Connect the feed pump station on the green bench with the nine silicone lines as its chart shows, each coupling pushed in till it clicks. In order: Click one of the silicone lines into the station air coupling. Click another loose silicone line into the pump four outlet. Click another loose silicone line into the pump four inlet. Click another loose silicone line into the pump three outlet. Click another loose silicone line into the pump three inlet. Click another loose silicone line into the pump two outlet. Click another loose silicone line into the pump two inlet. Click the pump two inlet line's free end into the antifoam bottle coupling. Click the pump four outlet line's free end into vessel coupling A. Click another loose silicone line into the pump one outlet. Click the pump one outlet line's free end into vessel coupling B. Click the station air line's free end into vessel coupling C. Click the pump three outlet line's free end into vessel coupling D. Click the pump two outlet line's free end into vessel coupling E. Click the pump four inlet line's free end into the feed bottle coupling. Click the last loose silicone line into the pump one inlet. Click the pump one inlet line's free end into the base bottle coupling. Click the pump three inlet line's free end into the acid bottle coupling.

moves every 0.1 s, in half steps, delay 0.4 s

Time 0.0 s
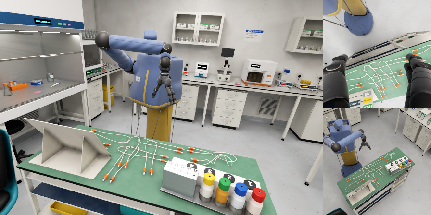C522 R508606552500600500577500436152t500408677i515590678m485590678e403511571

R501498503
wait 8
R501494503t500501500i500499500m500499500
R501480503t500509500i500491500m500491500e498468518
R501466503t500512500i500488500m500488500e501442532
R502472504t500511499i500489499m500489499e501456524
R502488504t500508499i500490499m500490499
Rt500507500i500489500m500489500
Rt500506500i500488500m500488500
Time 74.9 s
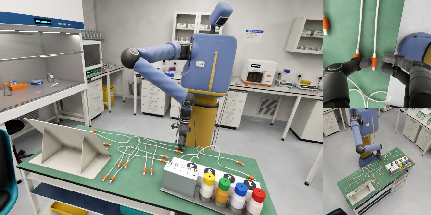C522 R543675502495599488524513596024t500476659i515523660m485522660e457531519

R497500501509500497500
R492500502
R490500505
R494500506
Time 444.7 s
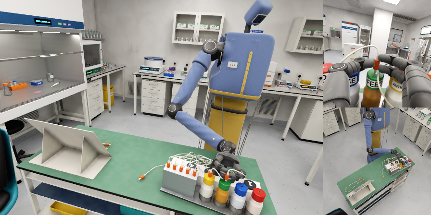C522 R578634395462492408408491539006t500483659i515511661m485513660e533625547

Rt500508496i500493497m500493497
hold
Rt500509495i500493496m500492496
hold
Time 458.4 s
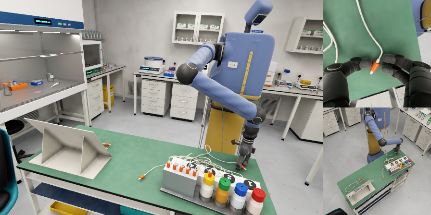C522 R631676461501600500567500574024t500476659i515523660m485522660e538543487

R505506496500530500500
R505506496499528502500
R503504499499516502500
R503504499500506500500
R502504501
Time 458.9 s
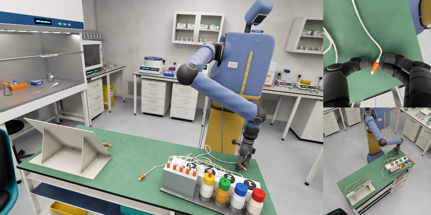C522 R631677461500600500573500568024t500476659i515523660m485522660e538544487

hold
Rt500504500i500496500m500496500
R502502501i500495500m500495500
Rt500504500
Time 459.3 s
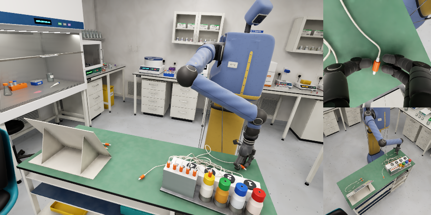C522 R632677460500600500582500558024t500476658i515522660m485522660e538546488

R502500501t500503501i500496501m500495501
Ri500496501m500496501
Rt500503500i500495500m500495500
Rt500500501i500495500m500495500
Rt500502499i500498499m500498499
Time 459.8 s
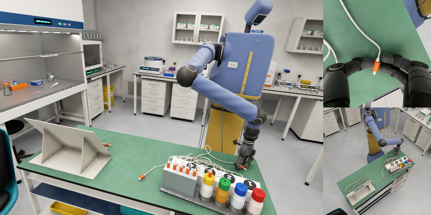C522 R632677460500600500582500557017t500479658i515519660m485519660e538546488

Rt500508495i500493496m500493496
Rt500515492i500489494m500488494
R502500501t500516491i500487493m500487493
R502492501
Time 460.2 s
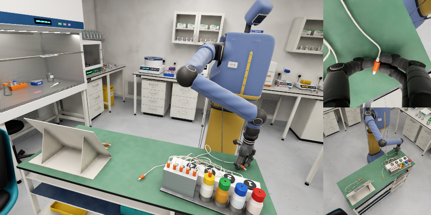C522 R632677460500600500582500557011t500481658i515515660m485514660e538546488

R502482501
R502472501
R502464501
R503460502
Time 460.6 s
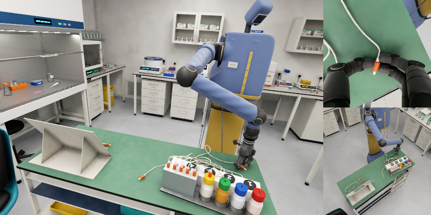C522 R632677460500600500582500557007t500483657i515513659m485513659e538546488

R503464502
R502478501
hold
hold
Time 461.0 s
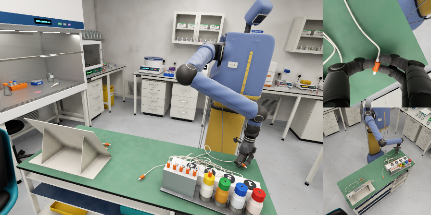C522 R632673460500600500582500557007t500483658i515513659m485513659e537543488

hold
hold
hold
hold
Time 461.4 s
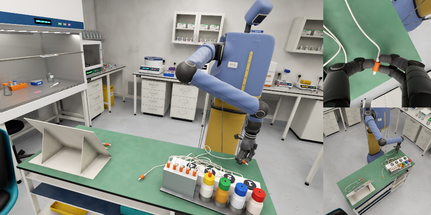C522 R632667460500600500582500558007t500483658i515513659m485513660e536540488

R502482501498502499500e492486502
R500464500499504494500e476472508
R493456493496514481500e433472533
R486456489493526467500e391496565
R477458485493532460500e369524592
R473462480495534456500e369540606
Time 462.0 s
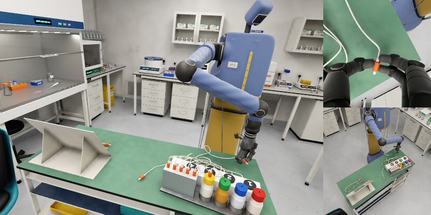C522 R632665460501600499582499557007t500483658i515513659m485513660e536539488

R470464473494536453500e377548616
R470466473495540452500e381558628
R468464472495542452500e395564632
R465462470497544450500e407564635
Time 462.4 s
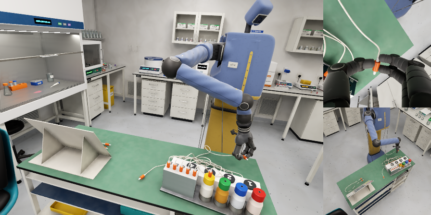C522 R629657458520598494589485543007t500483658i515513659m485513660e517537499

R465464473497542450500e422560631
R465466473498542451500
R464466472499544450500
R464466472501544451500
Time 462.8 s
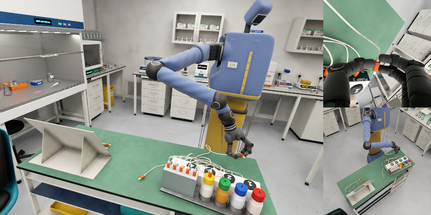C522 R622649450550584479587452515007t500483658i515513659m485513659e494547523

R465466473501544451500
R467466474501544451500
R467468474501544451500e489558586
R467466474501544451500
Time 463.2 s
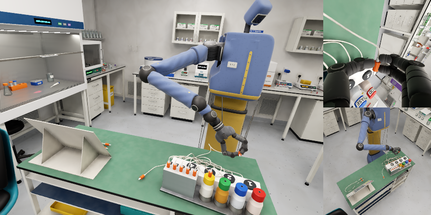C522 R614641444566563460565425490007t500483658i515513659m485513659e481559548

R467466474503544452500
R467468474504544450500
R467466474502544449500
R469468475501544451500
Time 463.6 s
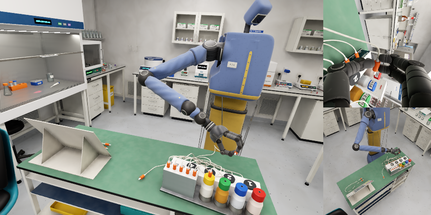C522 R608634438569544442535410473007t500483658i515512659m485513659e477571566

R470470473501544451500e530566534
R470474469501544451500
R469480463501546451500
R471490460501546451500
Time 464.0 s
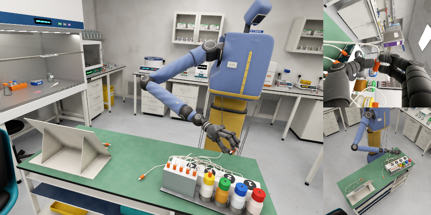C522 R599625431557521420486407466007t500483658i515512659m485513659e479583579

R474498455498546451500
R477508454498546451500e589598481
R480516454498546451500
R481520452495546452500
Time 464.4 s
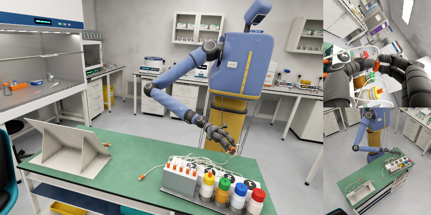C522 R591620423534506406446420475007t500483658i515512659m485513659e487597583

R483522453494546453500
R483520453494548453500e643592452
R482518450493548455500e645576442
R483520449493544460500
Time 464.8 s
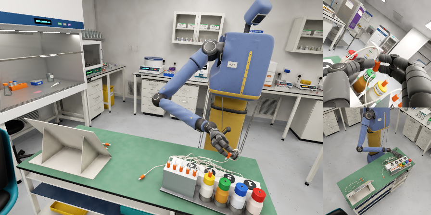C522 R585622413504499400417445497007t500483658i515512659m485513659e504616579

R484516454494532472500
R487514461499516487500
R490506472
hold
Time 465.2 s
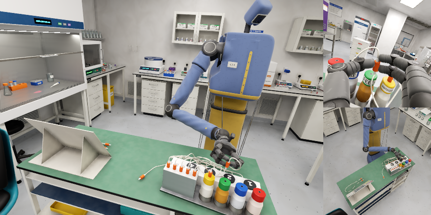C522 R580626402472498404407476527007t500483658i515512659m485513659e531635570

R503500499
hold
hold
hold
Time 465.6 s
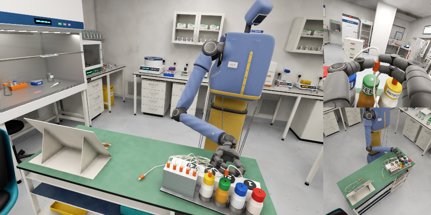C522 R576628394462499407409484537007t500483658i515512659m485513659e545639562

R506502502498502499500e502498494
R511508502
R509510501
R504510500
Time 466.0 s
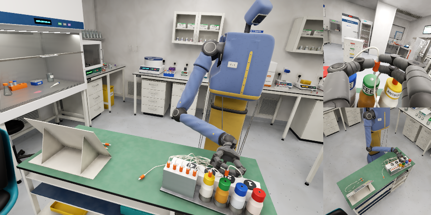C522 R577629394462500407409484537007t500483658i515512659m485513659e546639562

R502508501
R503506502
hold
hold
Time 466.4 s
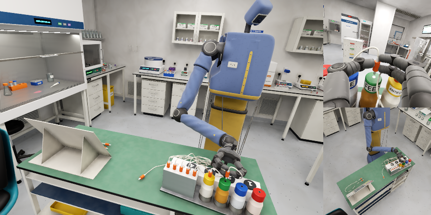C522 R578631394461499408409485538007t500483658i515512659m485513659e547639561

hold
hold
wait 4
R501498498
R499502497
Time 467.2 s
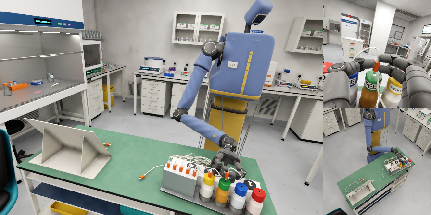C522 R578632394461499408409485538007t500483658i515512659m485513659e547640562

R499502497
R502504501
R503504502
R503506502
R503506499
R503506499
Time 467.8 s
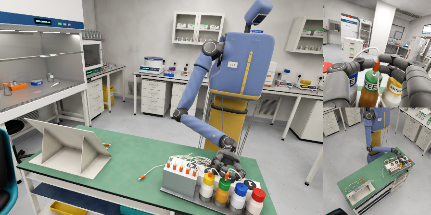C522 R577633393461499408409485538007t500483658i515512659m485513659e547640562

hold
hold
hold
R502502501
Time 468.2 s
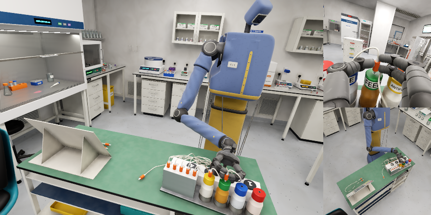C522 R577634393461499408409485538007t500483658i515512659m485513660e548640562

R502504501
R503506502
hold
hold
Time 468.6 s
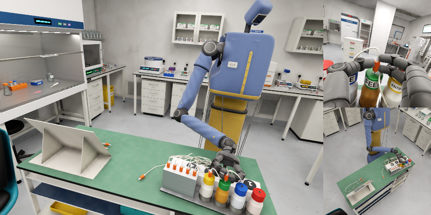C522 R577635393461499408409485538007t500483658i515512659m485513660e548640562

R502502501
hold
hold
R502498501
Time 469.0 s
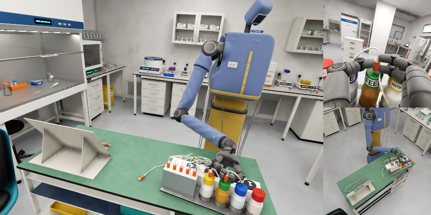C522 R577635394461499408409485538007t500483658i515512659m485513660e548640562

hold
hold
hold
R503496502
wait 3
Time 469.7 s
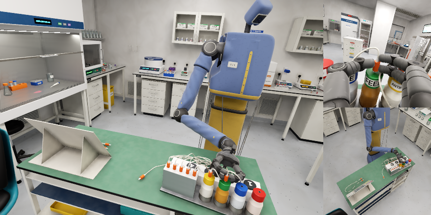C522 R577635393461499408409485538007t500483658i515512659m485513660e548640562

hold
Rt500509495i500494497m500493496
Rt500499499i500504499m500503499
Rt500493501i500510501m500509501
Rt500492501i500510501m500509501
R502498501t500492502m500509501
Rt500497500m500506500
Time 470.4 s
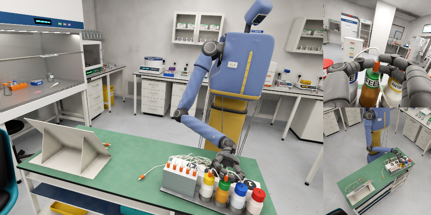C522 R577635394461499408409485538007t500483658i515512659m485513660e548640562

Ri500501500
Rm500499500
Rt500501500
Rm500498500
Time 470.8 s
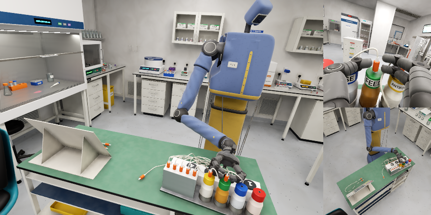C522 R577635394461499408409485538021t500477658i515521660m485521660e548640562

hold
R503496499500502500500
R503496499500506500500
R503496499501512498500
R504494500501516498500
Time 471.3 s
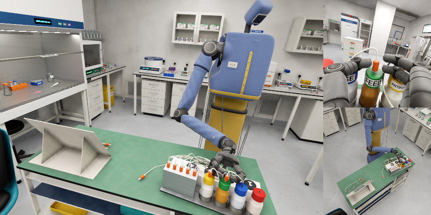C522 R577635394461499408409485538024t500476658i515523660m485523660e548640562

R506490499501516498500
R503490499501516498500
R502492501500516500500
hold
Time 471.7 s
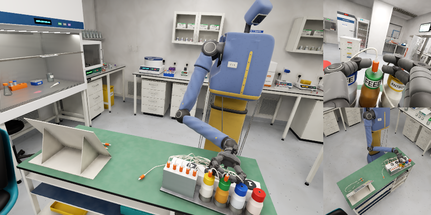C522 R577635393456500410411486543024t500476658i515523660m485523660e552641561

hold
hold
R504496500
R504496500
